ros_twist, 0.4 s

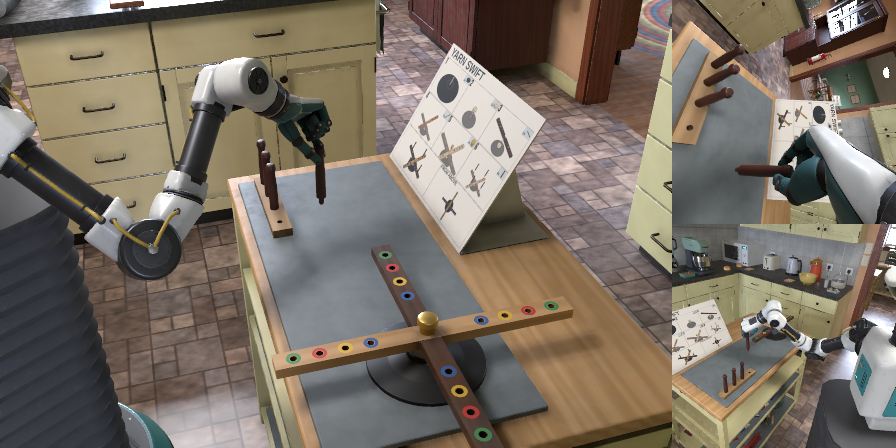R 523 -407 204, 22 -45 -87, 89 45 -1, 2, tips 15 35 124, 16 59 125, 7 44 65, -9 41 58, -21 40 52. Base. Camera -310 -1278 841, 59 59 -55, 69 -72 -3

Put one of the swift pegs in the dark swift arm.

twist: {linear: {x: 0.002, y: -0.226, z: 0.001}, angular: {x: -0.01, y: -0.01, z: 0.57}}
gripper: {position: 0.000}
thumb: {thumb_x: 0.000, thumb_y: 0.000, thumb_z: 0.000}
index: {index_x: 0.000, index_y: 0.000, index_z: 0.000}
middle: {middle_x: 0.000, middle_y: 0.002, middle_z: -0.002}
ring: {ring_x: -0.002, ring_y: 0.002, ring_z: -0.002}
little: {little_x: -0.001, little_y: 0.003, little_z: -0.003}
cmd_vel: {linear: {x: 0.000, y: 0.000}, angular: {z: 0.000}}
